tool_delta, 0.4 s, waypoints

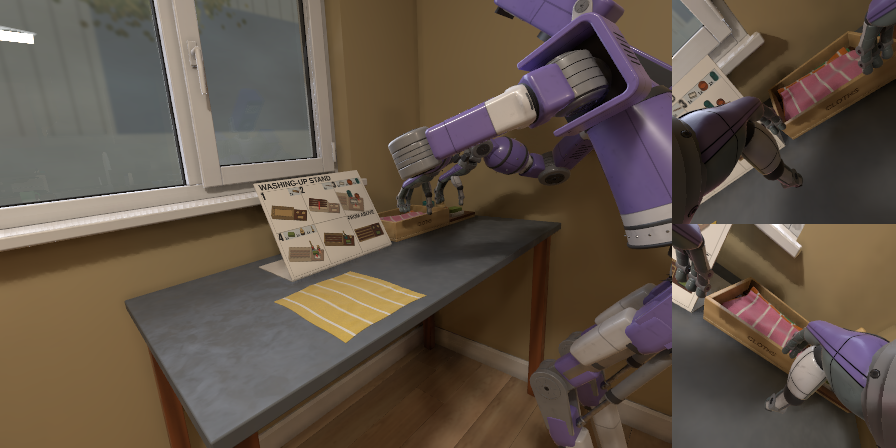R 400 202 1184, 0 100 0, -62 -1 78, 76, tips 15 1 124, 21 92 126, 4 92 125, -13 93 122. L 257 202 1072, 0 100 1, 62 0 -79, 76, tips 15 -1 125, 21 -92 126, 4 -92 126, -12 -93 121. Base. Camera 329, -2 21 98, 100 8 0

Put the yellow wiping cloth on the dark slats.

R566395519499500500499t500500500i500500500m500500500r500499500 L433607519500500499499t500500500i500500500m500500500r500500501 B500501500
